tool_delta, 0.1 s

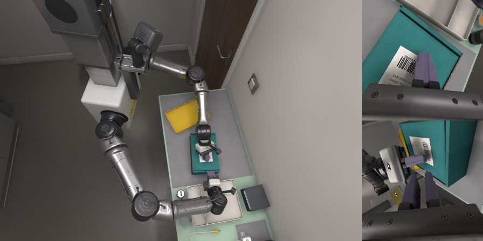R 215 1056 175, -3 55 84, 2 84 -55, 12. L 204 1114 273, 15 76 -64, -89 -18 -42, 0. Base. Camera 1220, 5 91 41, 100 -6 0

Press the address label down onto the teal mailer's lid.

R500495488500500500540 L510503470500500500540 B500500500
